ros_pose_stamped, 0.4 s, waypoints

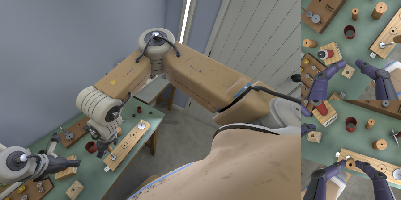R 343 -7 154, 25 16 -95, 56 -83 0, 16, tips 0 -17 146, 0 15 146. L 367 137 152, 26 -12 -96, -54 -84 -4, 20, tips 0 18 146, 0 -18 147. Base. Camera 83 -48 615, 58 -44 -69, -60 -80 0
right_pose: {position: {x: 0.3430, y: -0.0067, z: 0.1536}, orientation: {x: -0.946, y: -0.288, z: -0.145, w: 0.042}}
right_gripper: {position: 0.0162}
right_thumb: {thumb_x: 0.0000, thumb_y: -0.0174, thumb_z: 0.1456}
right_index: {index_x: 0.0000, index_y: 0.0154, index_z: 0.1464}
left_pose: {position: {x: 0.3673, y: 0.1370, z: 0.1522}, orientation: {x: 0.948, y: -0.284, z: 0.146, w: 0.021}}
left_gripper: {position: 0.0198}
left_thumb: {thumb_x: 0.0000, thumb_y: 0.0185, thumb_z: 0.1464}
left_index: {index_x: 0.0000, index_y: -0.0180, index_z: 0.1469}
base: {forward: 0.0000, left: 0.0000, turn_left: 0.000}

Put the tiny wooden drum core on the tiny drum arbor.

right_pose: {position: {x: 0.3355, y: -0.0010, z: 0.1542}, orientation: {x: -0.942, y: -0.300, z: -0.141, w: 0.047}}
right_gripper: {position: 0.0017}
right_thumb: {thumb_x: 0.0000, thumb_y: -0.0091, thumb_z: 0.1427}
right_index: {index_x: 0.0000, index_y: 0.0032, index_z: 0.1422}
left_pose: {position: {x: 0.3675, y: 0.1369, z: 0.1520}, orientation: {x: 0.948, y: -0.284, z: 0.146, w: 0.021}}
left_gripper: {position: 0.0200}
left_index: {index_x: 0.0000, index_y: -0.0179, index_z: 0.1470}
base: {forward: -0.0001, left: 0.0002, turn_left: 0.001}
